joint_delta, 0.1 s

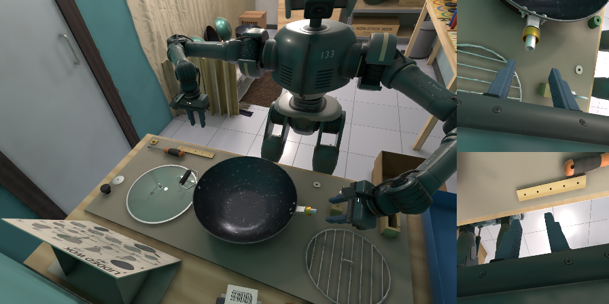R joints 129 85 -121 127 -83 94 -139, 329 -351 184, 0 0 -100, 2 -100 0, 34. L joints 82 45 -86 77 -59 76 -59, 515 174 126, -15 -59 -80, -98 -2 19, 49. Torso joints 352. Base. Camera 954 110 748, -63 -35 -69, -39 91 -10

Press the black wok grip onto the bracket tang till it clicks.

R500500500500499500500500 L560511455560426511457500 B500500500
